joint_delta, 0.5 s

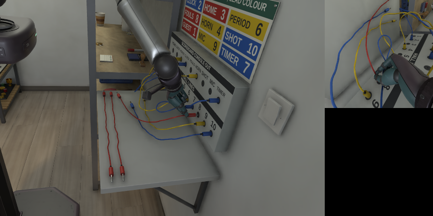R joints -9 78 -44 77 -74 -56 -12, 682 -118 152, 63 -29 -72, -3 92 -40, 0, tips 15 38 125, 17 53 126, 6 44 70, -9 40 62, -21 39 55. Torso joints 940. Base. Camera 350 -807 607, 28 81 -51, 96 -25 13

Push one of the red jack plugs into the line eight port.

R514524494424475508559501t501510497i501489496m500500497r499501497l501500500 B499500500
